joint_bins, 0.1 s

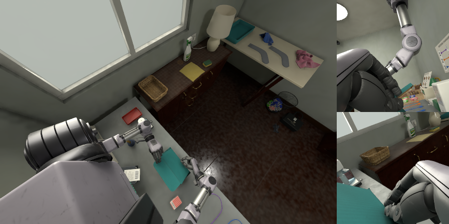R joints -4 -3 70 69 -74 -45, 280 -15 105, -46 70 -54, 81 58 7, 0, tips 15 43 124, 21 53 126, 5 49 124, -12 41 60, -27 39 54. L joints -22 14 91 106 -100 -91, 143 94 221, -32 -81 -49, -18 56 -81, 3, tips 16 -35 124, 21 -51 125, 5 -54 126, -12 -43 56, -28 -40 51. Torso joints 742. Base. Camera 198 46 1011, 26 31 -91, 77 -64 0

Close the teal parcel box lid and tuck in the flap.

128 128 126 129 129 126 0 128 128 128 128 128 128 128 128 128 128 128 128 128 128 128 128 128 128 128 128 128 0 128 128 128 128 128 128 128 128 128 128 128 128 128 128 128 128 128 128 128
